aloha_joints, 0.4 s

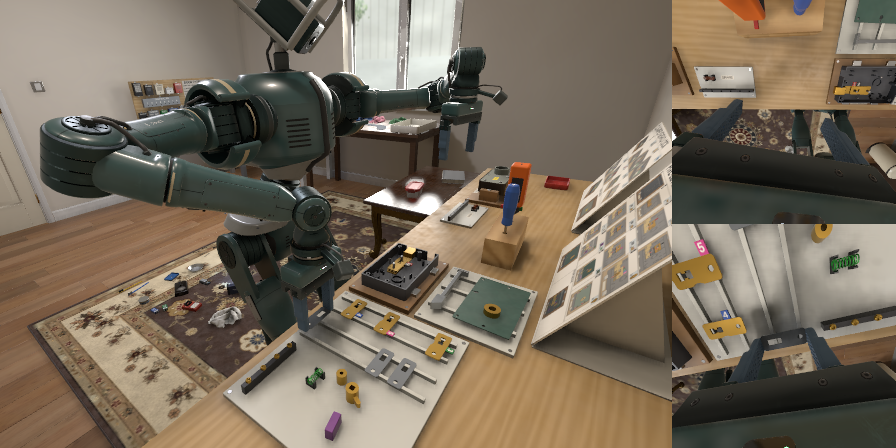R joints 99 67 -122 125 -101 69 -122, 349 -281 42, 0 0 -100, 0 -100 0, 59. L joints 89 55 -69 114 -82 109 -133, 401 237 246, -1 0 -100, -22 -98 0, 110. Torso joints 383. Base. Camera 699 -649 454, -57 71 -42, 79 61 -3
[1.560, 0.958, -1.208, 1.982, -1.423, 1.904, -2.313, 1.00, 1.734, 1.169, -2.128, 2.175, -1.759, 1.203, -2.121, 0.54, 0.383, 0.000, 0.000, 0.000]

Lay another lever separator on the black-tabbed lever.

[1.560, 0.958, -1.207, 1.982, -1.423, 1.904, -2.313, 1.00, 1.735, 0.915, -2.050, 2.187, -1.694, 1.232, -1.877, 0.45, 0.383, 0.000, 0.000, 0.000]
